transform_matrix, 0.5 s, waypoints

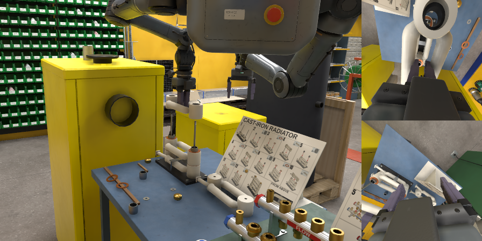R 534 6 347, 0 0 -100, 0 -100 0, 94. L 417 250 311, 0 0 -100, -66 75 0, 17. Base. Camera -940 15 608, 95 17 -26, 18 -98 3
right matrix: 1.000 0.000 -0.001 0.534 0.000 -1.000 0.000 0.006 -0.001 0.000 -1.000 0.347; gripper: 0.094
left matrix: -0.748 -0.663 0.003 0.417 -0.663 0.748 0.000 0.250 -0.002 -0.002 -1.000 0.311; gripper: 0.017
base: 0.000 0.000 0.000

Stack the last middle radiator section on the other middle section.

right matrix: 1.000 0.000 0.000 0.535 0.000 -1.000 0.000 0.006 0.000 0.000 -1.000 0.348
left matrix: -0.748 -0.664 0.001 0.419 -0.664 0.748 0.001 0.250 -0.001 0.000 -1.000 0.224; gripper: 0.023
